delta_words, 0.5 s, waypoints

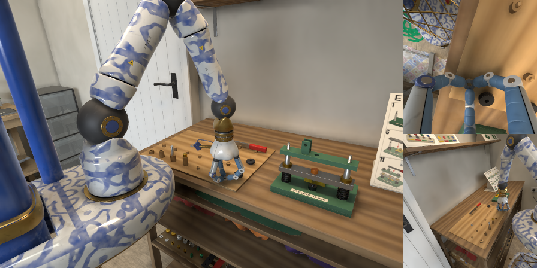R 54 448 691, 0 100 0, 73 0 68, 17, tips 0 -18 132, 14 8 132, -14 8 132. Base. Camera 464, -2 38 93, 100 6 0

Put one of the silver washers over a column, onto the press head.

R right 116 up 143 near 23 ccw 24 close 15t500503498i496498498m505497497 B500500500
